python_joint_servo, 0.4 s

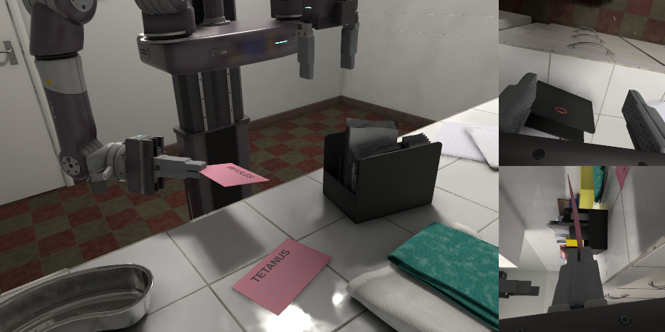R joints 56 59 48 71 -98 -88 -102, 407 -311 1049, 75 66 -4, 13 -20 -97, 1. L joints -31 29 9 99 0 43 31, 414 -24 1173, 0 0 -100, 0 100 0, 94. Torso joints 903. Camera 933 -531 1332, -76 47 -45, 55 83 -6
right.servo_j([0.983, 1.036, 0.831, 1.240, -1.711, -1.540, -1.781])
right.gripper.move(0.001)
left.servo_j([-0.539, 0.498, 0.158, 1.731, 0.000, 0.756, 0.539])
left.gripper.move(0.094)
torso.move(0.903)

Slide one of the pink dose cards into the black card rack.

right.servo_j([0.815, 0.717, 0.845, 1.345, -1.853, -1.454, -2.006])
right.gripper.move(0.003)
left.servo_j([-0.539, 0.497, 0.158, 1.732, 0.000, 0.755, 0.539])
